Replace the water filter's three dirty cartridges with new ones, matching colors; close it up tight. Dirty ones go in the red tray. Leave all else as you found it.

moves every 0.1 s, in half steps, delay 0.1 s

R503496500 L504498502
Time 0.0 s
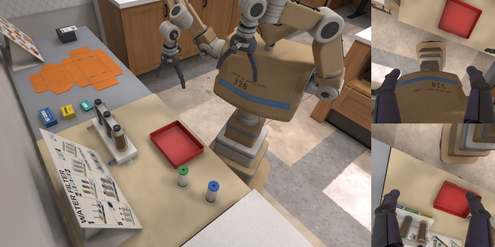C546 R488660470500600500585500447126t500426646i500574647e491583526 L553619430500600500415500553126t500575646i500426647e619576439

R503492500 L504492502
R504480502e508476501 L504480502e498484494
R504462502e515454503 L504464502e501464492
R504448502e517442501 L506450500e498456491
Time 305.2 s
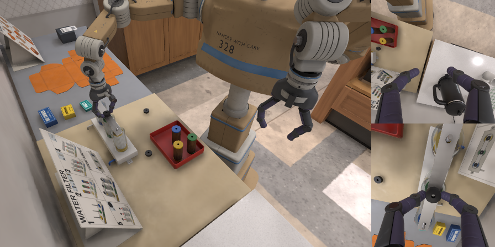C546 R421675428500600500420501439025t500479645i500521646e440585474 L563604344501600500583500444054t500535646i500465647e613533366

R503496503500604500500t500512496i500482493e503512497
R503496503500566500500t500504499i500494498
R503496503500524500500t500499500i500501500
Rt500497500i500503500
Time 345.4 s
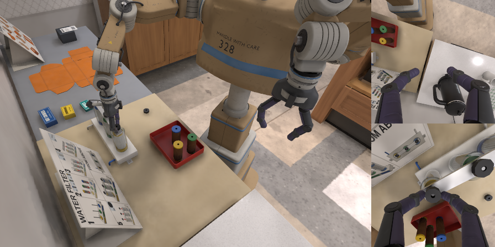C546 R436675408500600500513500599026t500478646i500521646e449582456 L563604344501600500583500444054t500535646i500465647e613533366

R503498503500612500500t500517494i500477491
R503496503500610500500e505512496
R503496503500610500500
R503496503500610500500e506506495
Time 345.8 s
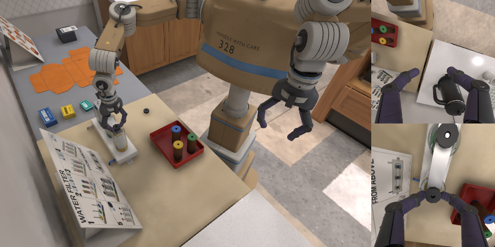C546 R436675408500600500576500565024t500479645i500520646e448584457 L563604344501600500583500444054t500535646i500465647e613533366

R503496503500612500500e508500494
R503496503500612500500e507492489
R503496503500610500500
R504496505500612500500e504504492
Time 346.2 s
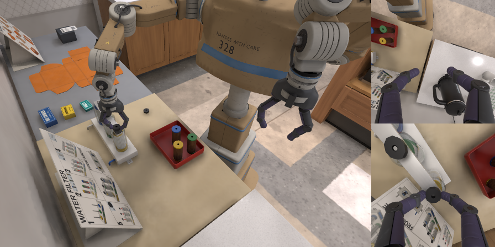C546 R436675408500600500599500488024t500480645i500521646e448584457 L563604344501600500583500444054t500535646i500465647e613533366

R504496505500610500500e506500495
R504496502500610500500
R504496502499608498500e504502492
R505496503499610498500e503498495
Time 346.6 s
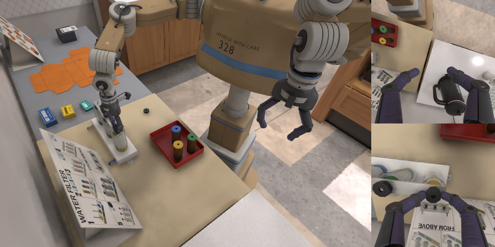C546 R436675408500600500558501418024t500480646i500521646e448585457 L563604344501600500583500444054t500535646i500465647e613533366

R504496502500610500500e508500494
R504496502500612500500e505500490
R504496502500612500500
R504496502500612500500e505502490
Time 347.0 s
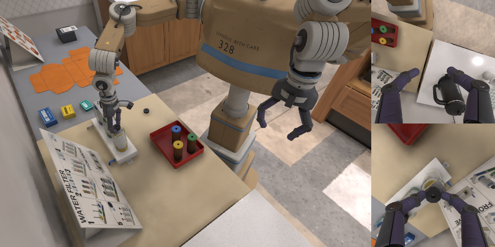C546 R436675408500600500479500402024t500480646i500521646e448584457 L563604344501600500583500444054t500535646i500465647e613533366

R504496502500610500500
R504496502500604500500t500512496i500482493e504508492
R503496503500566500500t500504499i500494498
R503496503500524500500t500499500i500501500
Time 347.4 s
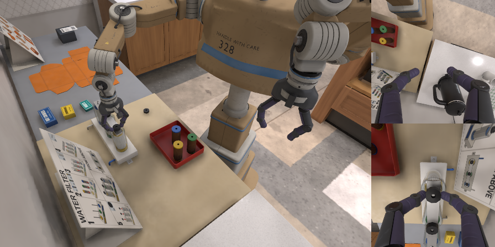C546 R436675408500600500414501449025t500479646i500521646e449586456 L563604344501600500583500444054t500535646i500465647e613533366

Rt500497500i500503500
Rt500496500i500504500
R504498502498500501500
Rt500497500
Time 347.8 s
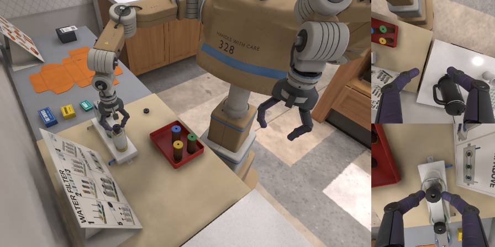C546 R436675408500600500409501458031t500476646i500524646e449586457 L563604344501600500583500444054t500535646i500465647e613533366

Ri500502500
R503496503500492500500
R503496503500456500500t500499500
R503496503500416500500
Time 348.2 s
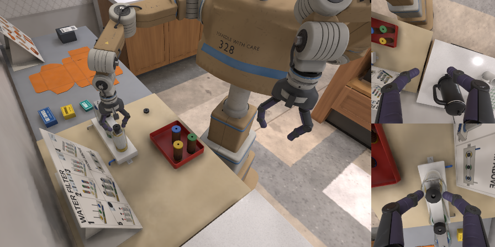C546 R436675408500600500410500456037t500473646i500526646e448586457 L563604344501600500583500444054t500535646i500465647e613533366

R503496503500398500500
R504496502500394500500e508484488
R503498503501392502500
R503496503500392500500
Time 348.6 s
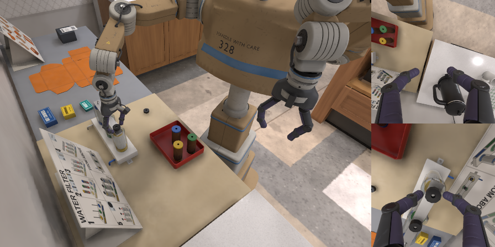C546 R436675408500600500460500408038t500473646i500527646e449583456 L563604344501600500583500444054t500535646i500465647e613533366

R504496502500392500500
R503496503498392501500
R503498503500396500500e504500492
R503496503500392500500
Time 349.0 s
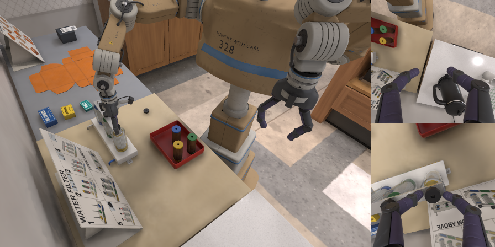C546 R436675408500600500538500408038t500473646i500527646e449579456 L563604344501600500583500444054t500535646i500465647e613533366

R503498503500394500500e502502493
R501496502500392500500
R503498503500392500500e502508493
R504496502498392501500
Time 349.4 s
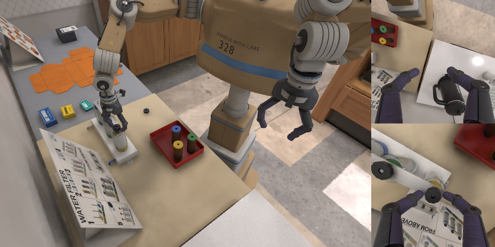C546 R436675408500600500597500475038t500473646i500527646e449579455 L563604344501600500583500444054t500535646i500465647e613533366

R503498503498396501500e502502496
R503496503500392500500e502506493
R503498503501392502500
R501496502500392503500e505504493
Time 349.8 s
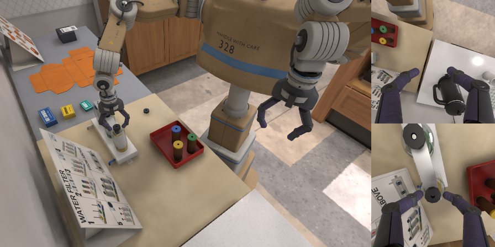C546 R436676408501600500586499552038t500473646i500527646e450579455 L563604344501600500583500444054t500535646i500465647e613533366

R501496502498394501500
R503498503500392500500t500505500i500495500e503508495
R504496502500394500500
R503496503500402500500t500505500e500504494
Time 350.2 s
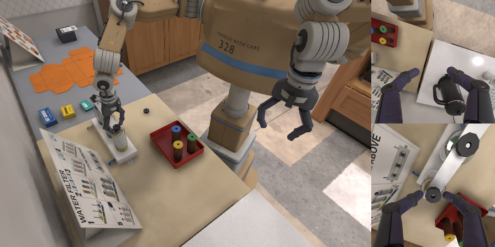C546 R436675408500600500531500595036t500474646i500526646e449579455 L563604344501600500583500444054t500535646i500465647e613533366

R503496503500438500500t500504500i500495500
R503498503500488500500t500504499i500495499
R503498503500544500500t500510496i500486495
R503498503500588500500t500515494i500478491
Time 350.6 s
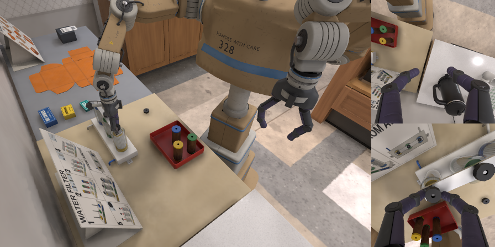C546 R436675408500600500492500600027t500478646i500522647e449580456 L563604344501600500583500444054t500535646i500465647e613533366

R503498503500608500500t500515494i500477491
R503496503500610500500t500516494
R503496503500612500500e503510495
R503496503500612500500
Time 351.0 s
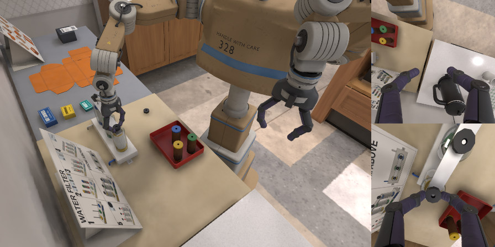C546 R436676408500600500557500582024t500479645i500520646e448583457 L563604344501600500583500444054t500535646i500465647e613533366

R503496503500610500500
R503496503500610500500e504508492
R503496503500608500500e505498490
R503496503500610500500
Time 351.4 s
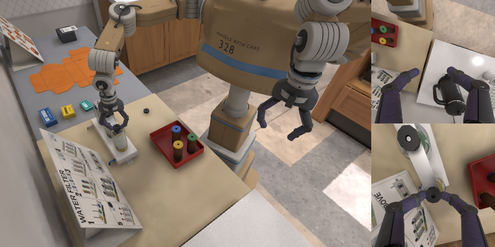C546 R436676408500600500600500503024t500480645i500520646e448585457 L563604344501600500583500444054t500535646i500465647e613533366

R504496505500612500500e504504489
R504496505500612500500e504498489
R504496502500612500500
R504496502499608498500e504502492
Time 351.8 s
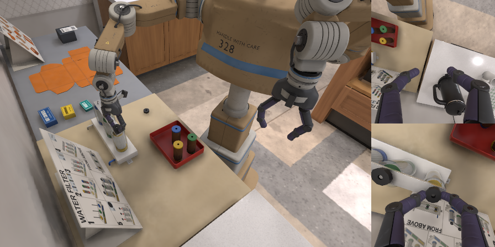C546 R436676408499600500576500435024t500480645i500520646e448585457 L563604344500600500583500444054t500535646i500465647e613533366

R505496503499610498500e504496492
R504496502500612500500
R504496502500610500500e505502490
R504496502500612500500e508498494
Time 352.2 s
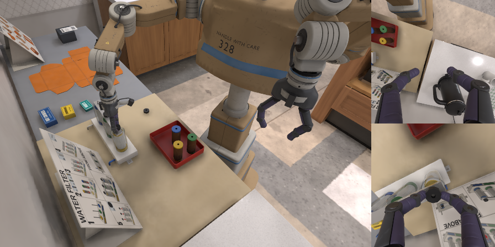C546 R436676408500600500505500400024t500480645i500520646e449585457 L563604344501600500583500444054t500535646i500465647e613533366

R504496502500610500500
R504496502499612498500e502502493
R503496503499610498500
R503496503500604500500t500512496i500483494
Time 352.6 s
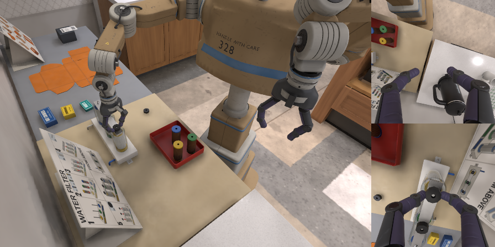C546 R436676408500600500429500429024t500480645i500520646e448585457 L563604344501600500583500444054t500535646i500465647e613533366

R504496502501564502500t500504499i500494498
R504496502500524500500t500499500i500501500
Rt500497500i500503500
R503498503t500496500i500504500
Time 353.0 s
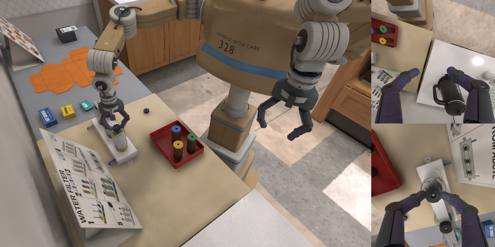C546 R436676408501600500404501473027t500478646i500522646e448587457 L563604344501600500583500444054t500535646i500465647e613533366

hold
Rt500498500
R503496503501492502500t500498500i500502500
R503496503501454502500
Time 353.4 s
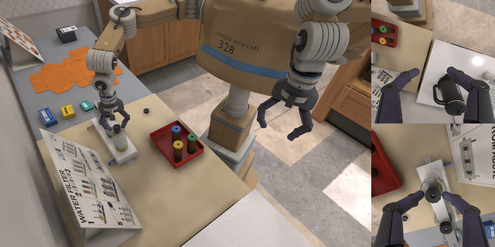C546 R436676408501600500404501472034t500475646i500525646e449587457 L563604344501600500583500444054t500535646i500465647e613533366

R504496502498414501500e502486493
R504496502498392501500t500499500
R503496503500390500500
R503496503500392500500e507480489
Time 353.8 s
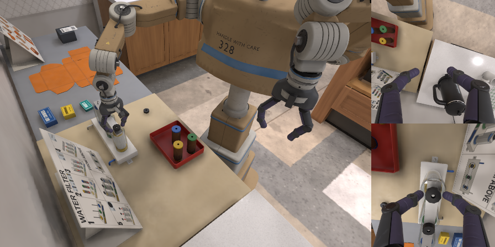C546 R436676408500600500432500426037t500473646i500526646e448584457 L563604344501600500583500444054t500535646i500465647e613533366

R503498503500388500500
R503496503500390500500
R504496502500390500500
R503496503500392500500e506500492
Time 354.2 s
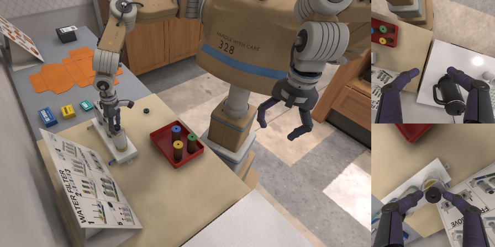C546 R436676408500600500519500402037t500473646i500527646e449579455 L563604344501600500583500444054t500535646i500465647e613533366

R501496502500392500500
R503498503500390500500e502504493
R503496503498388501500e503506497
R503498503500390500500 Le493500501
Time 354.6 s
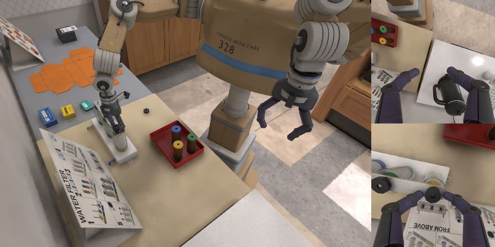C546 R436676408500600500585500448037t500473646i500527646e449580456 L563604344501600500583500444054t500535646i500465647e613533365

R501498502501392502500e507502489
R503498503501388502500e504506492
R503494503498390501500e502504499
R503496503500390500500
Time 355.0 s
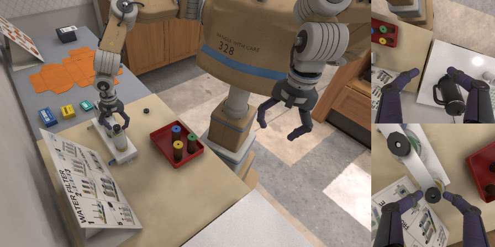C546 R436676408500600500599500517037t500473646i500527646e449580455 L563604344501600500583500444054t500535646i500465647e613534366

R503498503500392500500e502504493
R503496500498388501500
R503498503500390500500t500504500i500496500e502506493
R503496503500388500500e505506493
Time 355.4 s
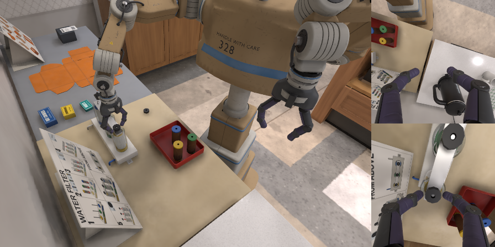C546 R436676408500600500554500584037t500473646i500527646e449579455 L563604344501600500583500444054t500535646i500465647e613533366

R503498503500398500500t500504500i500496500
R503496503498436501500t500504500i500496500e505502496
R503496503498488501500t500501500i500499500 Le492504499
R503498503500544500500t500505499i500492498
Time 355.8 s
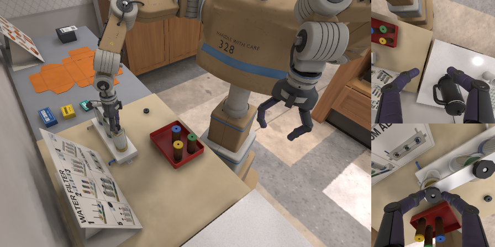C546 R436676408500600500489500599028t500477646i500522646e449579455 L563604344501600500583500444054t500535646i500465647e613532365

R503498503500588500500t500511496i500483494
R501494502500608500500t500516494i500477491
R503496503500612500500e504510492
R503496503500610500500t500516494i500476490 Le492502499
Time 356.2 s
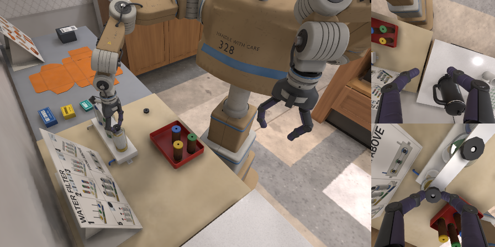C546 R436676408500600500551500586024t500479645i500520646e449583457 L563604344501600500583500444054t500535646i500465647e613533366

R503496503500610500500
R503494503500612500500e505512496
R503496503500610500500i500477491e505496488
R503496503500612500500
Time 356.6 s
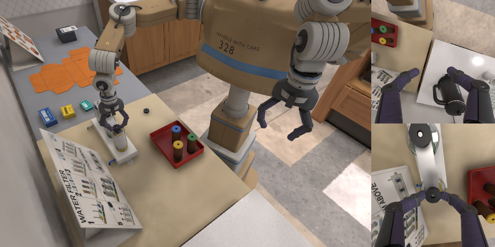C546 R436676408500600500598500521024t500479645i500520646e448585457 L563604344501600500583500444054t500535646i500465647e613533366

R503494503500610500500e505504490
R503496503500610500500e508502494
R503496503500608500500e507498489
R504496505499610498500
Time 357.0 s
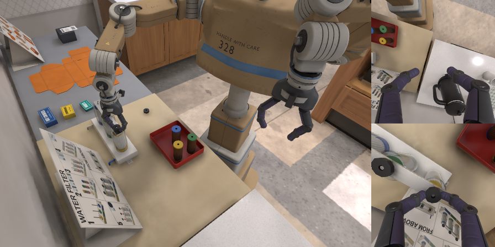C546 R436676408499600500587500450024t500480645i500520646e448585457 L563604344501600500583500444054t500535646i500465647e613533366

R504496505499610498500e502502493
R503496503500610500500e505496488
R504496502500612500500
R504494502500610500500e506502492
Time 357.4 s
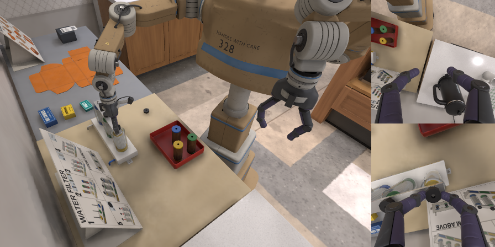C546 R435676408500600500521500402024t500480645i500520646e449585456 L563604344500600500583500444054t500535646i500465647e613533366

R504496502500610500500e508496491
R504496502500610500500
R504496502499612498500e503504495
R503496503500610500500
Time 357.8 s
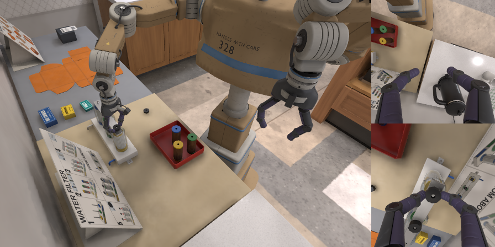C546 R436676408500600500442500418024t500480645i500520646e449586456 L563604344501600500583500444054t500535646i500465647e613533366

R504496502500602500500t500511496i500482493
R504496502500564500500t500504499i500494498
R503496503500524500500t500499500i500501500
Rt500497500i500503500
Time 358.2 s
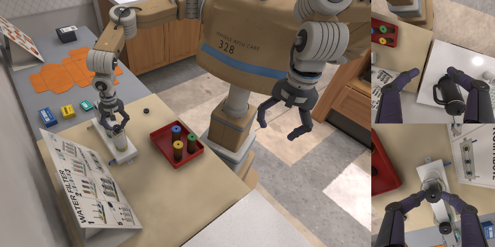C546 R436676408500600500404500474025t500479646i500521646e449587457 L563604344501600500583500444054t500535646i500465647e613533366

Rt500496500i500505500
hold
Rt500498500
R504496502500492500500t500498500
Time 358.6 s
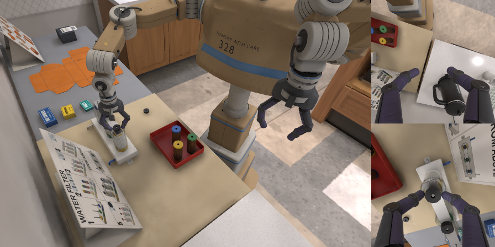C546 R436676408500600500403500476033t500475646i500525646e449587457 L563604344501600500583500444054t500535646i500465647e613533366

R504496502500454500500i500501500
R503496503498414501500e501484492
R503496503498394501500t500499500
R503496503500392500500
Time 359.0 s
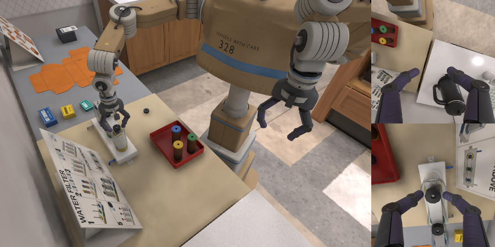C546 R436676408500600500417500445037t500473646i500526646e448586457 L563604344501600500583500444054t500535646i500465647e613533366

R503496503500394500500
R503498503500392500500e508480488
R504498502500392500500
R504496502500390500500
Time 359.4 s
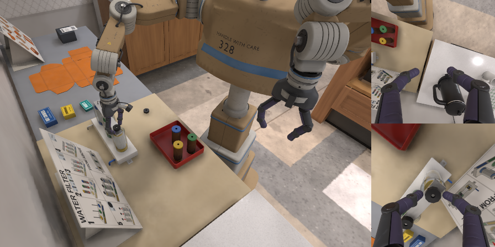C546 R436676408500600500483500401037t500472646i500527646e449581456 L563604344501600500583500444054t500535646i500465647e613533366

R503496503500390500500e504500492
R503496503498392501500
R503498503498392501500e505502496
R503496503500390500500e505506493
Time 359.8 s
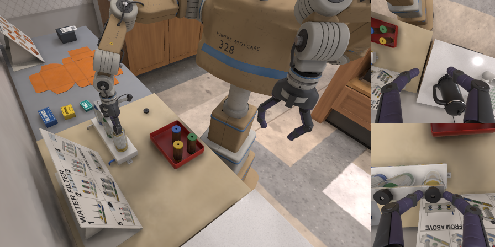C546 R436676408500600500569500428038t500472646i500527646e449579456 L563604344501600500583500444054t500535646i500465647e613533366

R503496503501392502500
R503496503501390502500e505504490
R503498503500390500500
R503498503500392500500e500506494
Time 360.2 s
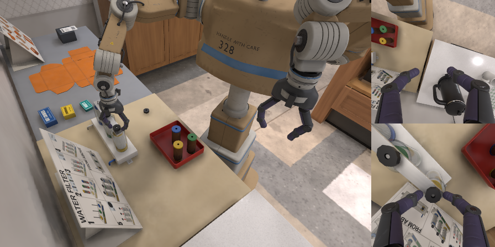C546 R436676408500600500600500502038t500472646i500527646e450579455 L563604344501600500583500444054t500535646i500465647e613533366

R503496503498392501500
R503498503500390500500e502506493
R503496503500392500500e503510495
R504496502500392500500t500505500i500495500
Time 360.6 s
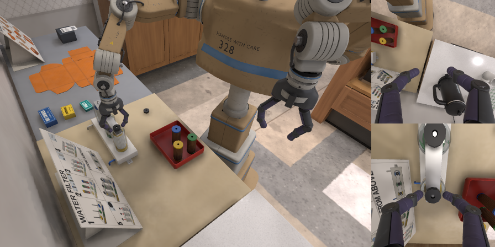C546 R436676408500600500574500567038t500472646i500527646e449579455 L563604344501600500583500444054t500535646i500465647e613533366

R503496500498392501500e505500493
R503496503498398501500t500505500e503508497
R503498503500438500500t500504500i500495500 Le492502499
R503498503500488500500t500504499i500494498
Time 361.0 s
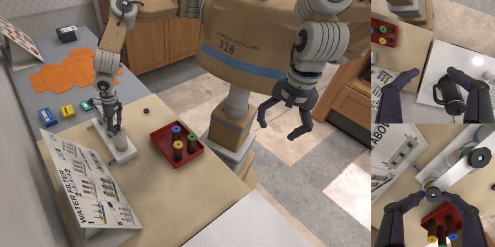C546 R436676408500600500504500600030t500477646i500523647e449579456 L563604344501600500583500444054t500535646i500465647e613533365

R503498503500542500500t500510496i500484494
R503496503500586500500t500516494i500477491
R503496503500608500500i500477491
R503496503500610500500t500516494i500477491
